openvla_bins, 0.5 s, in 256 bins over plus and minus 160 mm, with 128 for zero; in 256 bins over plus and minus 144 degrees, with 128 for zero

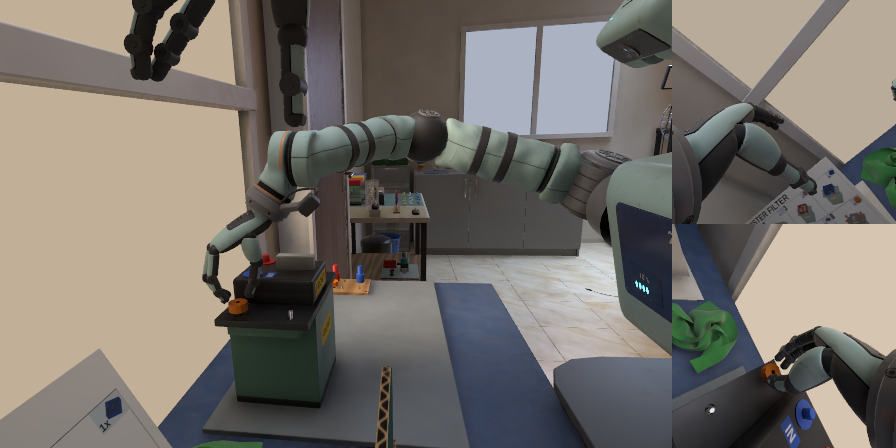R -137 94 567, 5 98 22, -96 10 -25, 19, tips 13 24 104, 20 57 105, 5 54 105. L -73 -88 262, -30 92 26, 94 33 -7, 81, tips 13 10 103, 18 -89 104, 3 -90 105. Base. Camera 413, -4 -98 -22

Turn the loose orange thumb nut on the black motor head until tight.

127 130 129 127 88 119 32 128 129 128 128 127 128 128 127 128 128 128 128 128 128 128 255 128 128 128 128 128 128 128 128 128 128 128 128
